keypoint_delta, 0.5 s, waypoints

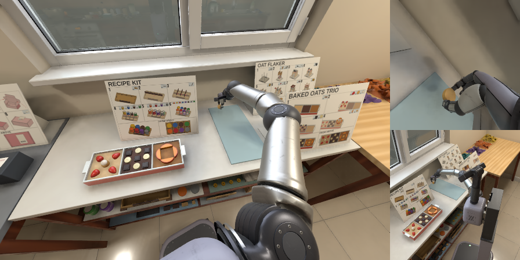R 154 508 636, 1 100 0, -18 0 98, 14, tips 13 20 104, 13 58 105, 6 37 58, -9 34 52. Base. Head -26 49. Camera 568, 0 76 65, 100 0 0

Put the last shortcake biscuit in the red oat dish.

R461462388501499516498500485t500507498i501493499m500500497r500501497 E500500
